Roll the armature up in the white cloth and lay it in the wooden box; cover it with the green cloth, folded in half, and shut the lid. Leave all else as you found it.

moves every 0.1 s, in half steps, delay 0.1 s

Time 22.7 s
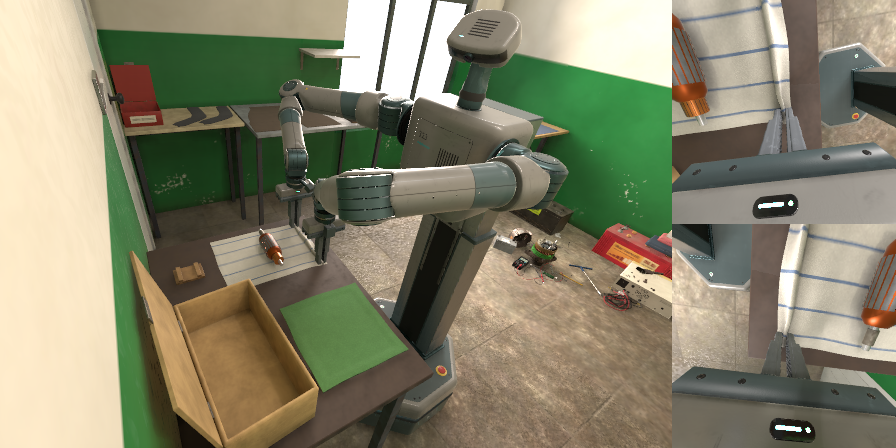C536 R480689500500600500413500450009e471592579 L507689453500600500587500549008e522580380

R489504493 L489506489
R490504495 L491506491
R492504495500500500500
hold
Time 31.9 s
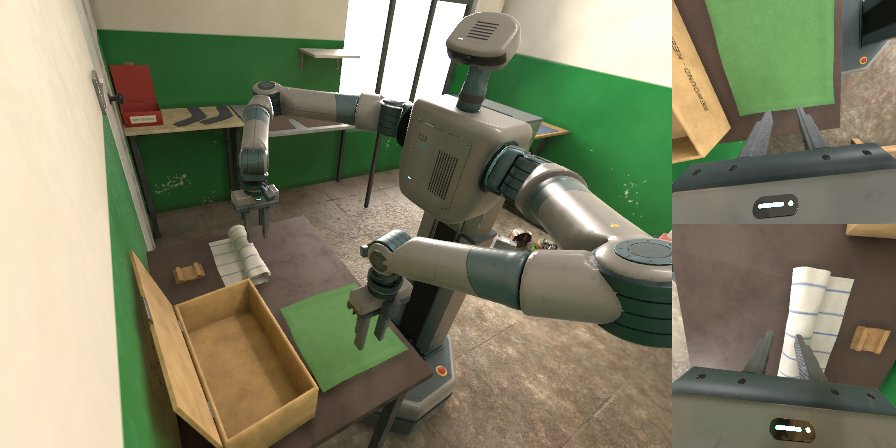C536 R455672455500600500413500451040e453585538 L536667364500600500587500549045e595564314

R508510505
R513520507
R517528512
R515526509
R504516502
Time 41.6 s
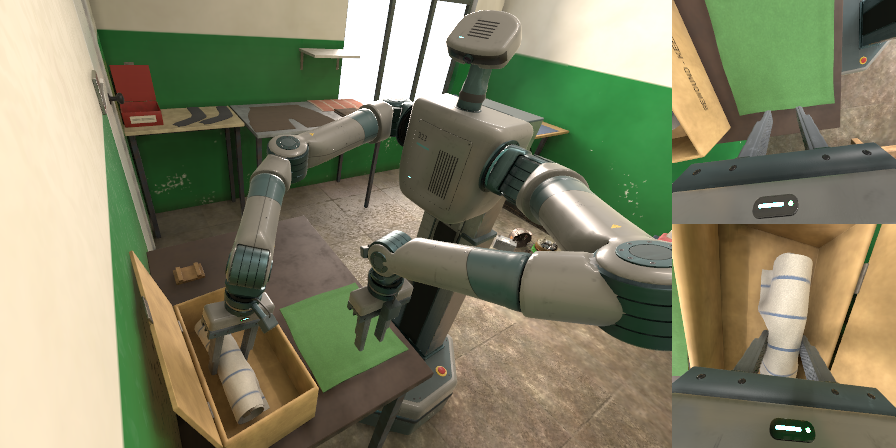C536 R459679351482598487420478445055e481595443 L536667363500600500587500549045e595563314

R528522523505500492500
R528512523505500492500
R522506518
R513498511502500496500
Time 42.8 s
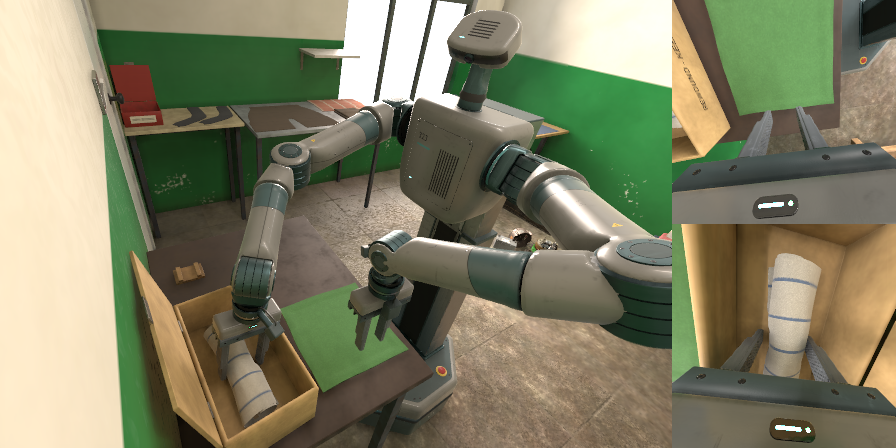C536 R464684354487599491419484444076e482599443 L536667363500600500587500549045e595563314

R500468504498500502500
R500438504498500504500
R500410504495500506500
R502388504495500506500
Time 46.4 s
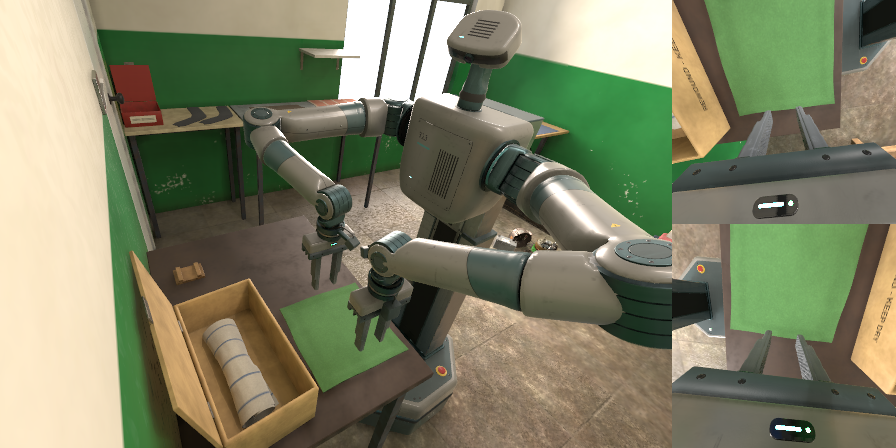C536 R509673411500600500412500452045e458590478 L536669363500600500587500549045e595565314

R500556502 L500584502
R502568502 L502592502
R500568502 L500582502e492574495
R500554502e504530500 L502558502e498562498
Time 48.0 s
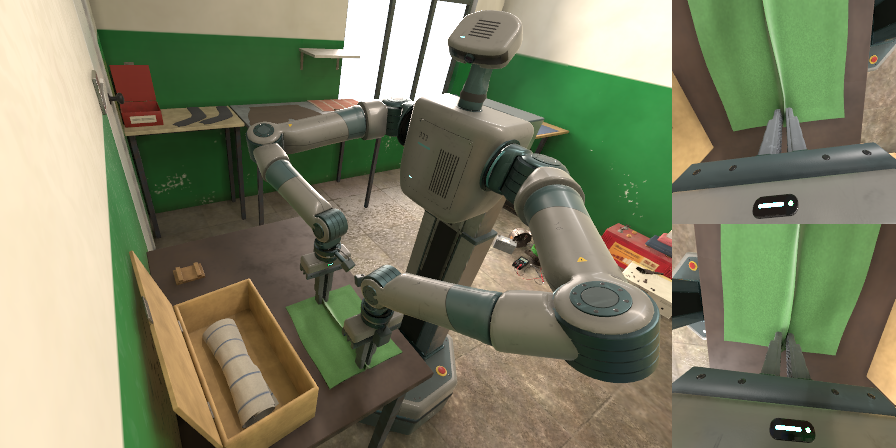C536 R509689411500600500413500451005e460600477 L535689363500600500587500549009e591581314

hold
R496506502
hold
R496506502500500502490
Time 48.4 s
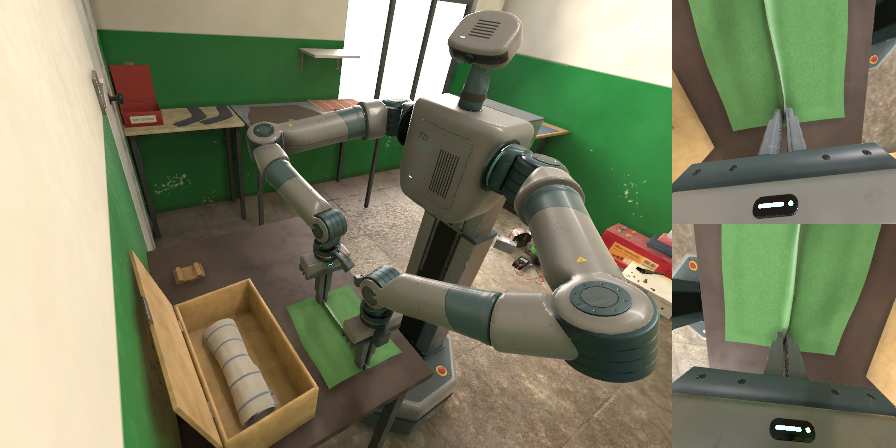C536 R509689411501600500413500451005e460600477 L535689363500600500587500549009e591581314

hold
hold
R496494502 L498492500
R496478502 L498478498
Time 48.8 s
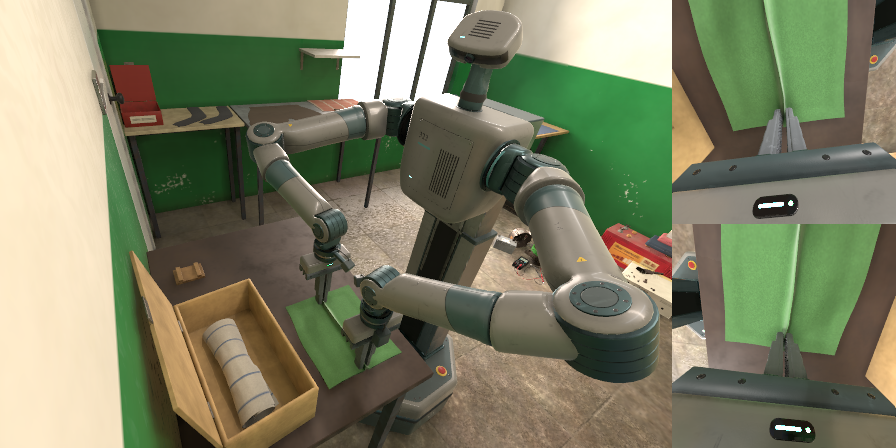C536 R508688411500600500413500451004e460599477 L535688363500600500587500549008e591581314

R494450499 L496448498498500502495
R496420500498500502500 L496420500
R496402502498500504500 L496400502498500504500e514440501
R496394502 L496396502e516436501
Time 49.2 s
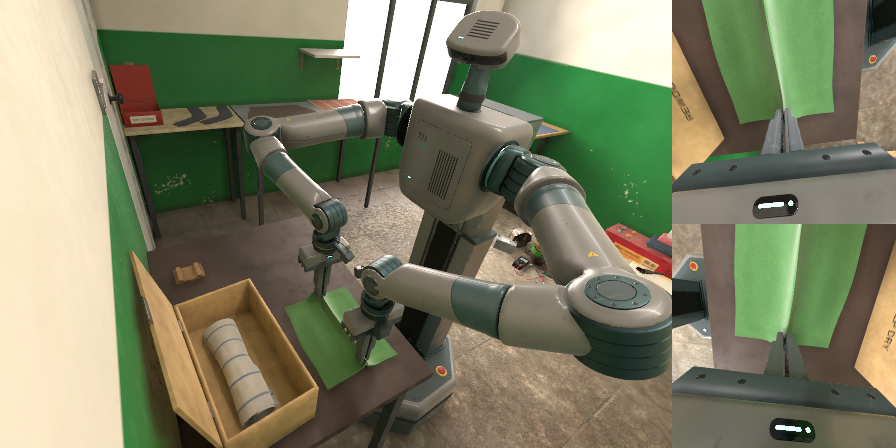C536 R507677410499600499413498451004e458592478 L534677362498600499587502549005e594574313

R494394499500500502500 L494394499498500502500e516438503
R492394497500500502500 L492394497498500502500e520438504
R488396495498500504500 L486394495498500504500
R479396492497498506500 L481396490498500504500
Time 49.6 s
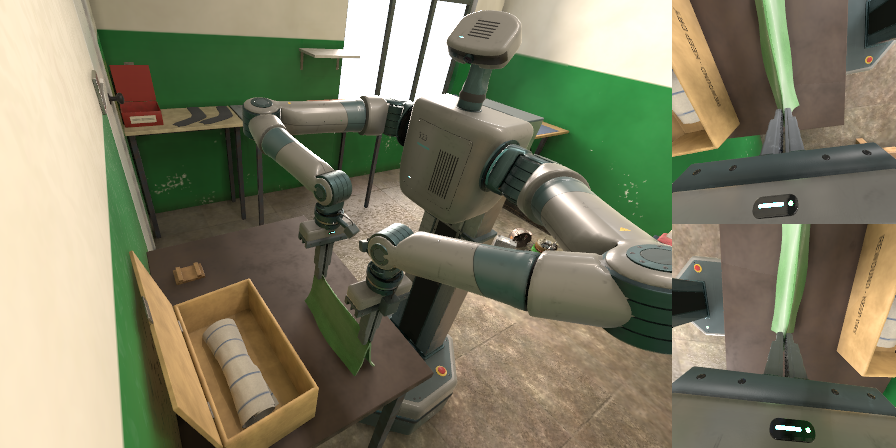C536 R505658409497600498413496451004e458579478 L532658361496600498587504549005e598562314

R461402482495498508500 L465402483495498506500
R440410471495496510500 L448410475493496509500
R419428461493496511500e501452512 L427428465491494511500e479464514
R402446451491494515500e501462510 L413444458491494515500e471472515
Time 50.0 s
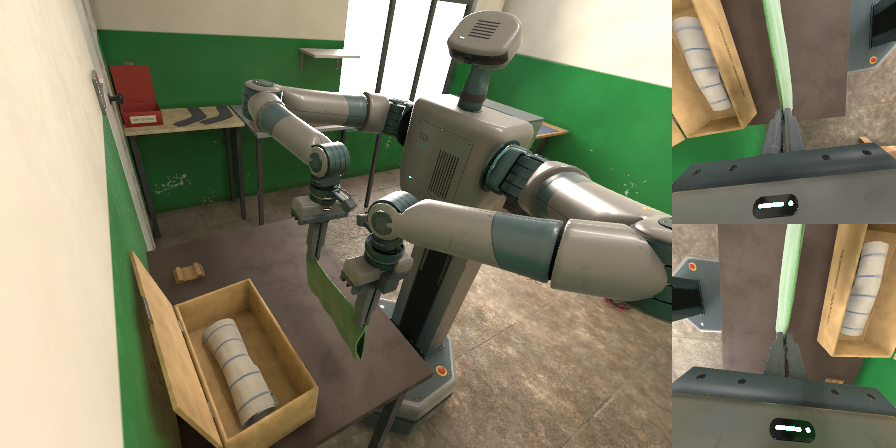C536 R496641404492600495414490450004e458568480 L524641357491600495586510551005e599554316

R392460446488494517500 L404460453489494515500
R389468444488492517500 L400466451488494517500
R389474442488492517500 L400474449488492517500
R391478442488494517500 L402478447488494517500e455500514
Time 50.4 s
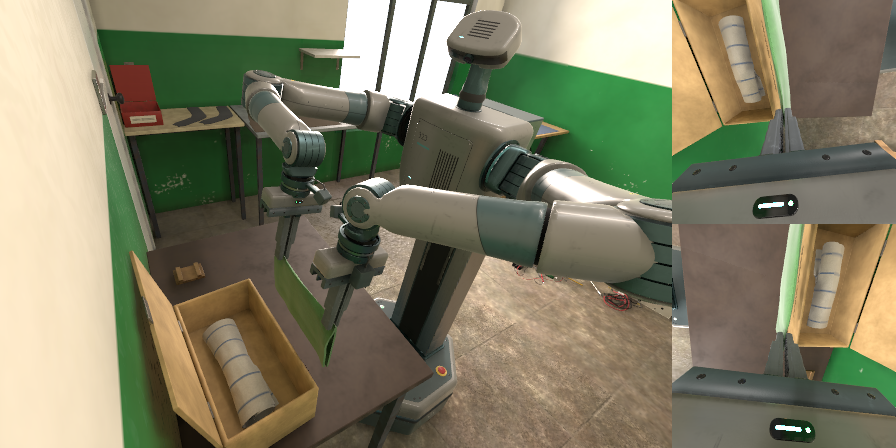C536 R476635394483598489418480447004e458565482 L506635348483598489582520553005e592552318

R395488440490496517500 L403488445488494517500e455504514
R399496441491496515500 L405496443491496515500e453510514
R405508439491496513500 L409506442491498513500
R409512440491498511500 L411512440491500511500
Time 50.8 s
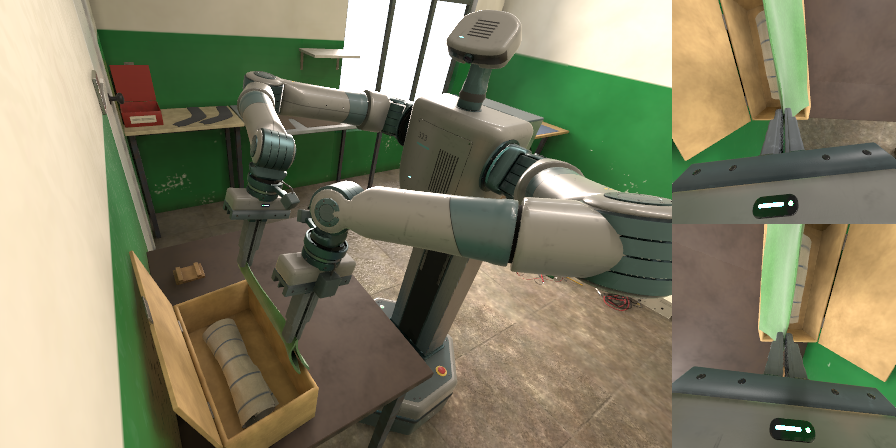C536 R457634383476596483421471446004e459566478 L488634338476596483579529554005e584553321

R417518442491500511500 L417516442491500511500
R422516447493500511500 L422518447493500509500
R439514458493500509500 L439512458493500509500
R458510472495500508500 L458508472
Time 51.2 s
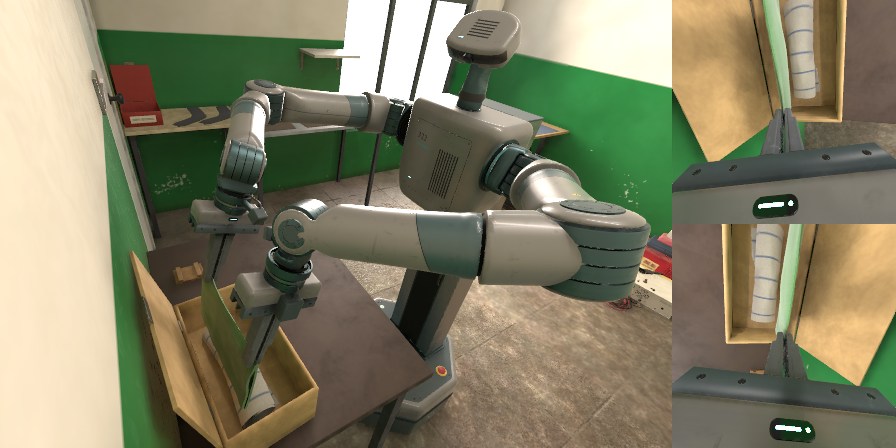C536 R443637373471594480423465447004e461570472 L474637328471594480577535553005e576558323

R479504486 L479504486
L492500495
hold
hold
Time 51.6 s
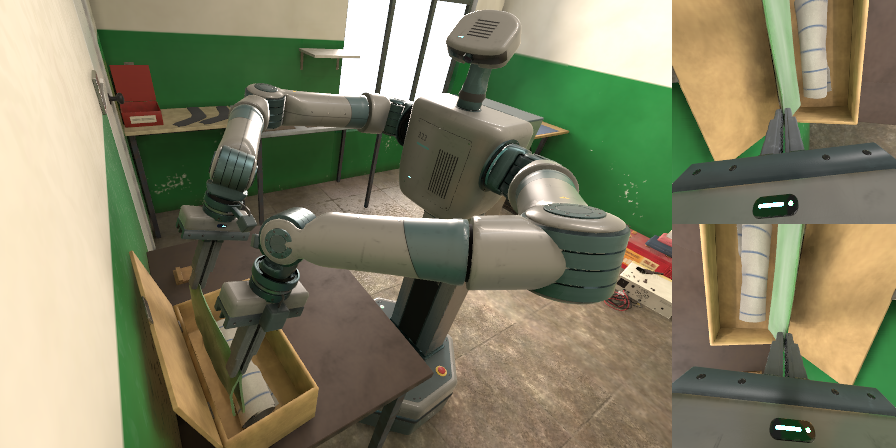C536 R440638371469593479423463448004e462571471 L471638326469593479577537552005e574559324

hold
hold
hold
hold
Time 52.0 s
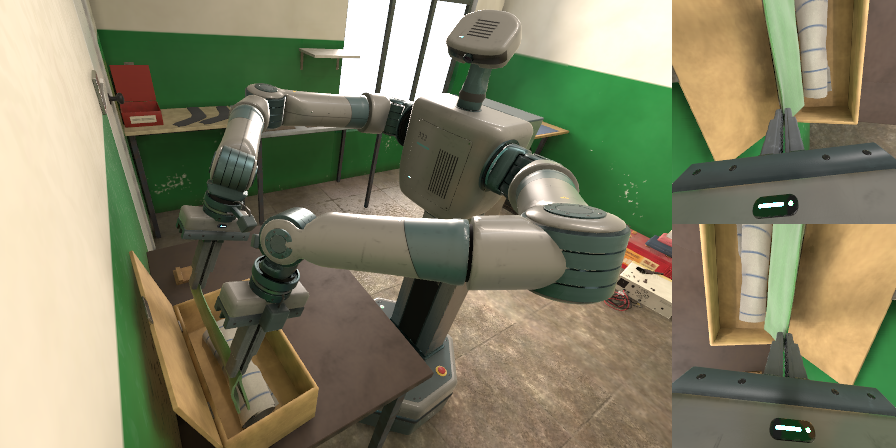C536 R440638371469593479423463448004e462571471 L471638326469593479577537552005e574559324

hold
hold
hold
hold
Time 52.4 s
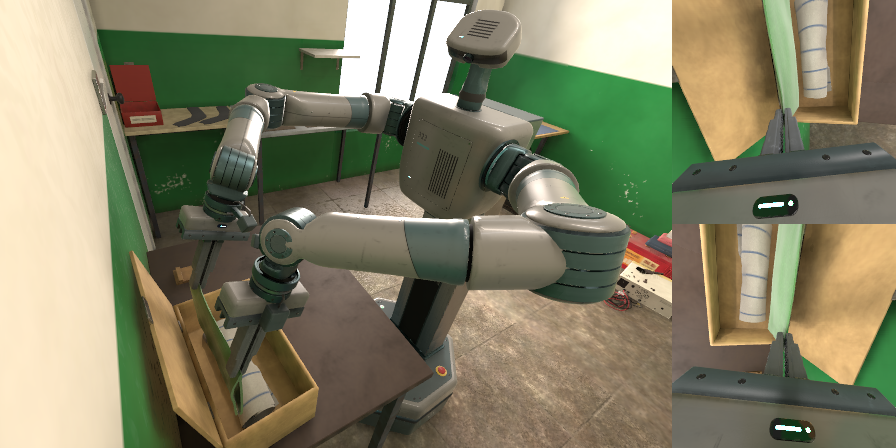C536 R440638371469593479423463448004e462571471 L471638326469593479577537552005e574559324

hold
hold
hold
hold
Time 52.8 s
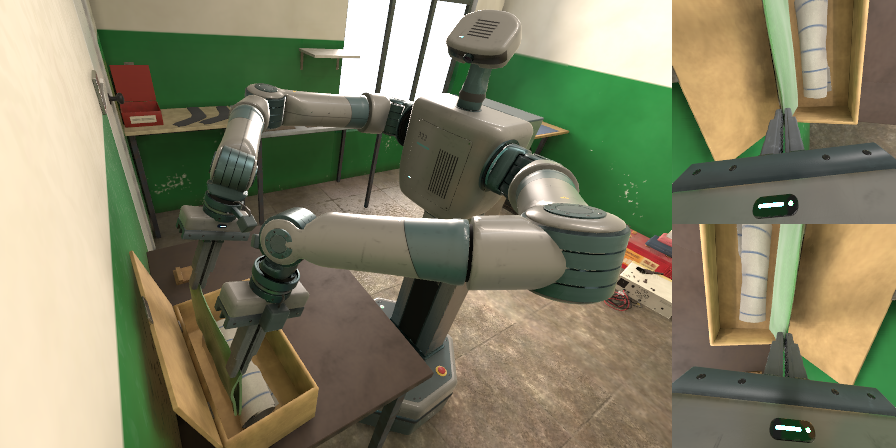C536 R440638371469593479423463448004e462571471 L471638326469593479577537552005e574559324

hold
hold
hold
hold
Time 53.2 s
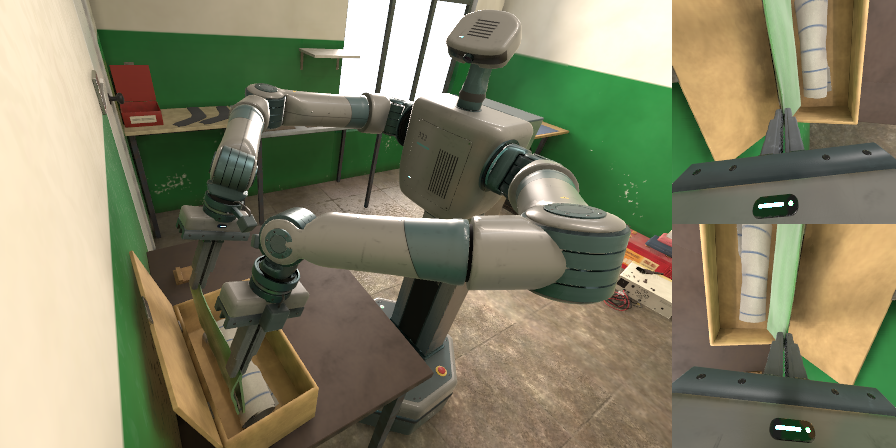C536 R440638371469593479423463448004e462571471 L471638326469593479577537552005e574559324

hold
hold
hold
hold
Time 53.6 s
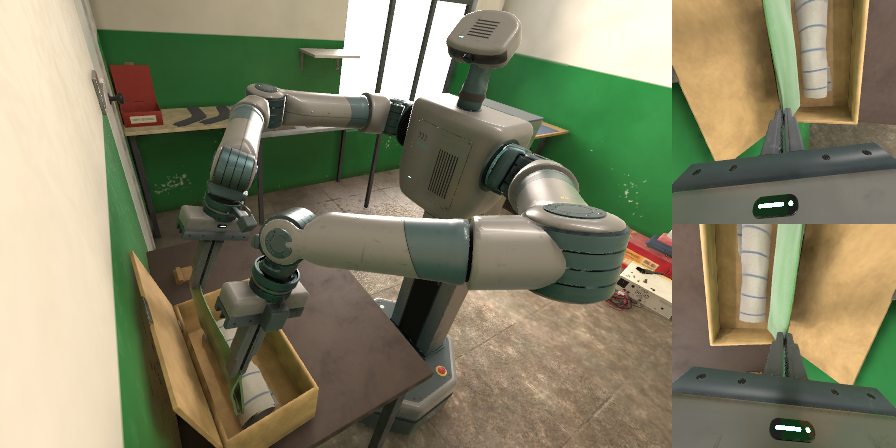C536 R440638371469593479423463448004e462571471 L471638326469593479577537552005e574559324

hold
hold
hold
hold
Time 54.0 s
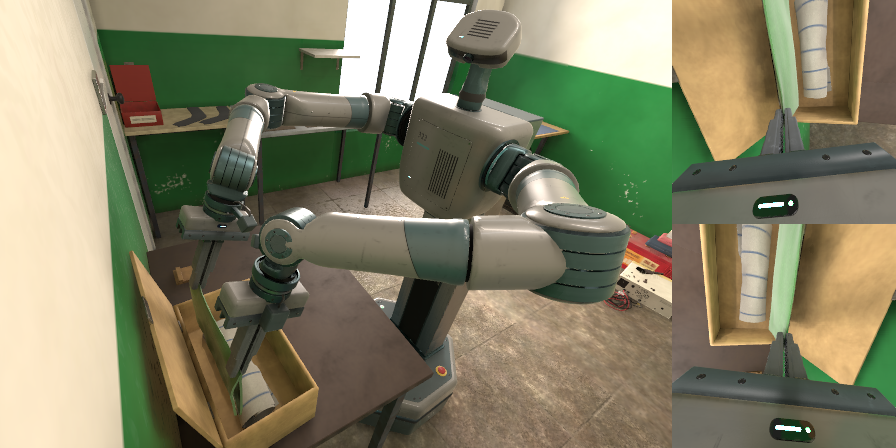C536 R440638371469593479423463448004e462571471 L471638326469593479577537552005e574559324

hold
hold
hold
R500512502 L502510502
R500526502500500500500 L502526502
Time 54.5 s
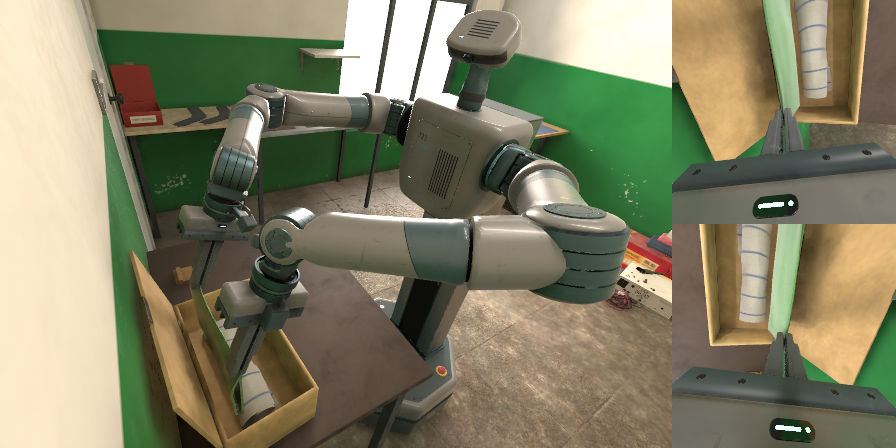C536 R440638371469593479423463448004e462571471 L471638326469593479577537552005e574559324

R502550502500500498500 L502548502500500498500e484528503
R502564504502500498500 L502564502502500498500e482534502
R503574506502500498500 L504574504502500498500e482538502
R507570509502500498500 L509572509502500498500
